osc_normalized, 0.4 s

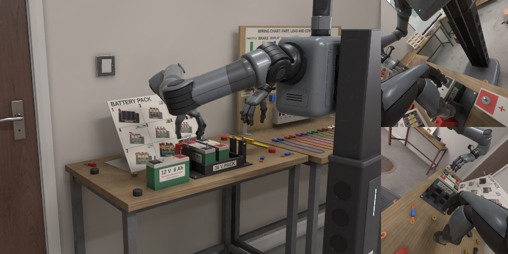R 451 -196 151, 0 0 -100, 12 99 0, 56, tips 17 10 124, 27 83 125, 6 83 125, -16 83 122. L 452 206 156, 2 -1 -100, 57 82 1, 58, tips 16 -9 124, 27 -83 125, 6 -85 125, -16 -83 121. Base. Camera -696 1297 538, 71 -67 -22, -69 -72 0

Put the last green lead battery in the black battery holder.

[0.000, 0.000, 0.000, 0.000, 0.000, 0.000, -0.16, 0.000, 0.000, 0.000, 0.000, 0.000, 0.000, 0.000, 0.000, 0.000, 0.000, 0.000, 0.000, -0.084, 0.364, 0.021, 0.001, 0.002, -0.834, -0.17, 0.000, 0.000, 0.000, 0.000, 0.000, 0.000, 0.000, 0.007, 0.000, 0.000, 0.000, 0.000, 0.000, 0.000, 0.000]
